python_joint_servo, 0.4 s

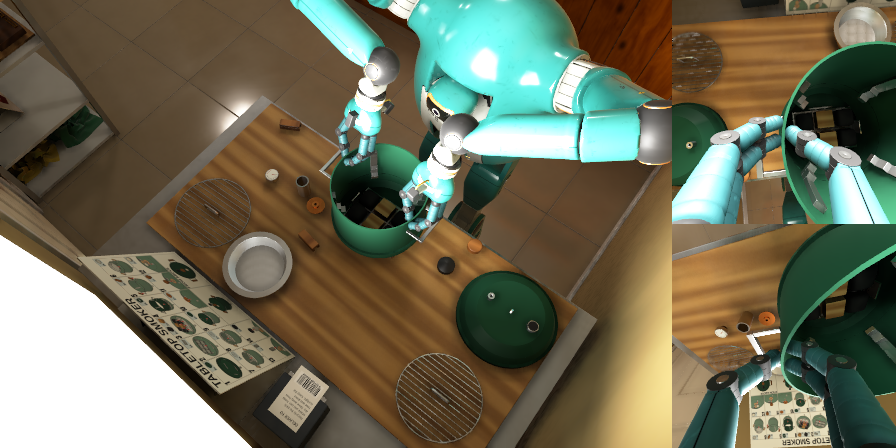R joints 130 58 -93 125 93 -76 10, 415 -85 1084, 40 -4 -91, 12 99 1, 2, tips 0 -11 146, 12 8 146, -12 8 147. L joints 143 64 -115 124 -81 57 -15, 443 123 1086, 40 -5 -92, -11 -99 0, 2, tips 0 10 145, 12 -9 147, -12 -9 147. Torso joints 472. Base. Camera 863 375 2087, -27 -33 -90, -68 73 -6
right.servo_j([2.261, 1.008, -1.624, 2.175, 1.631, -1.331, 0.173])
right.gripper.move(0.002)
right.move_thumb(0.000, -0.011, 0.146)
right.move_index(0.012, 0.008, 0.146)
right.move_middle(-0.012, 0.008, 0.147)
left.servo_j([2.498, 1.125, -2.010, 2.156, -1.421, 1.001, -0.259])
left.gripper.move(0.002)
left.move_thumb(0.000, 0.010, 0.145)
left.move_index(0.012, -0.009, 0.147)
left.move_middle(-0.012, -0.009, 0.147)
torso.move(0.472)
base.move(0.000, 0.000, 0.000)

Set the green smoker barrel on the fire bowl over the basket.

right.servo_j([2.261, 1.007, -1.624, 2.174, 1.632, -1.331, 0.174])
right.gripper.move(0.024)
right.move_thumb(0.000, -0.021, 0.146)
right.move_index(0.012, 0.019, 0.146)
right.move_middle(-0.012, 0.019, 0.147)
left.servo_j([2.498, 1.125, -2.011, 2.157, -1.421, 1.001, -0.258])
left.gripper.move(0.022)
left.move_thumb(0.000, 0.019, 0.145)
left.move_index(0.012, -0.019, 0.147)
left.move_middle(-0.012, -0.020, 0.147)
